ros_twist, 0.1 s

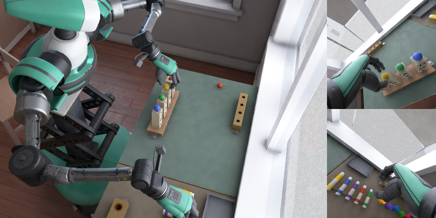R 641 -417 193, 0 0 -100, 100 1 0, 41, tips 16 19 124, 24 75 125, 6 75 125, -10 41 66, -21 39 59. L 437 102 157, 0 0 -100, -100 0 0, 30, tips 15 -24 124, 24 -69 125, 6 -69 125, -10 -40 66, -21 -39 59. Base. Camera 708 -805 1157, -19 60 -78, 95 31 1

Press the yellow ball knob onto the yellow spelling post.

right_twist: {linear: {x: 0.000, y: 0.000, z: 0.000}, angular: {x: 0.00, y: 0.00, z: 0.00}}
right_gripper: {position: 0.042}
right_thumb: {thumb_x: 0.000, thumb_y: 0.000, thumb_z: 0.000}
right_index: {index_x: 0.000, index_y: 0.000, index_z: 0.000}
right_middle: {middle_x: 0.000, middle_y: 0.000, middle_z: 0.000}
right_ring: {ring_x: 0.000, ring_y: 0.000, ring_z: 0.000}
right_little: {little_x: 0.000, little_y: 0.000, little_z: 0.000}
left_twist: {linear: {x: -0.002, y: 0.009, z: -0.033}, angular: {x: 0.00, y: 0.00, z: 0.00}}
left_gripper: {position: 0.031}
left_thumb: {thumb_x: 0.000, thumb_y: 0.000, thumb_z: 0.000}
left_index: {index_x: 0.000, index_y: 0.000, index_z: 0.000}
left_middle: {middle_x: 0.000, middle_y: 0.000, middle_z: 0.000}
left_ring: {ring_x: 0.000, ring_y: 0.000, ring_z: 0.000}
left_little: {little_x: 0.000, little_y: 0.000, little_z: 0.000}
cmd_vel: {linear: {x: 0.000, y: 0.000}, angular: {z: 0.00}}
